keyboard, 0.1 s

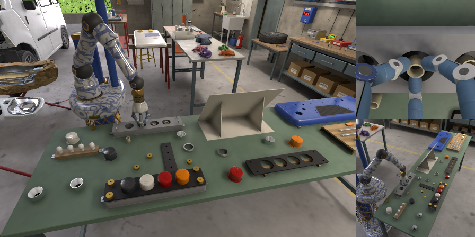R -202 651 896, 0 100 -1, 95 -1 -31, 17, tips 0 -16 146, 14 8 147, -15 8 147. Base. Camera 700, 1 57 82, 100 -1 0

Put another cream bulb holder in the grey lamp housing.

> thumb 0 -1 1 index 2 1 0 middle -2 0 0
